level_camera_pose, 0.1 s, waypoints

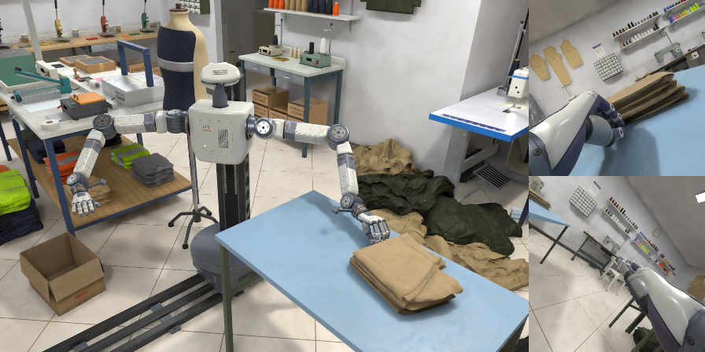R -727 981 1487, 28 79 -55, 36 -61 -70, 30, tips 56 104 75, 27 144 97, 4 154 102, -17 142 101, -40 124 84. L 433 981 1326, 20 70 -69, -40 70 59, 0, tips 15 -37 125, 21 -48 123, 4 -52 124, -13 -50 119, -32 -53 107. Base. Camera 1725, 0 46 89, 100 0 0
R318745622528579445536439430030t500500500i500500500m500500500r500500500l500500500 L608745581520570431460570559000t500500500i500500500m500500500r500500500l500500500 B500500500

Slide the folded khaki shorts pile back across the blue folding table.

Rt501500500i500499501r500503496l500500501 L611745578520570431460570559000t500499500i500501499m500501500r500499501l497502499
